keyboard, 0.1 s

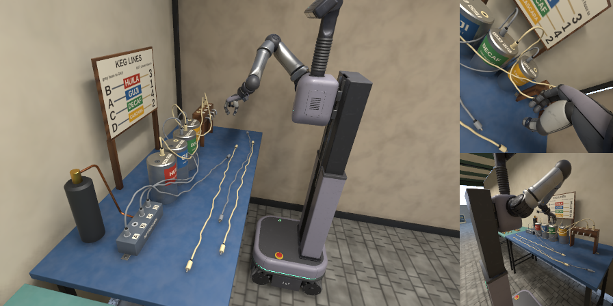R 31 453 1263, 0 100 10, -93 -4 38, 19, tips 13 24 105, 20 55 105, 5 55 106, -8 34 56. Base. Camera 726, 3 48 88, 100 -5 0

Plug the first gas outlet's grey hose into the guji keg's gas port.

> f8 x1
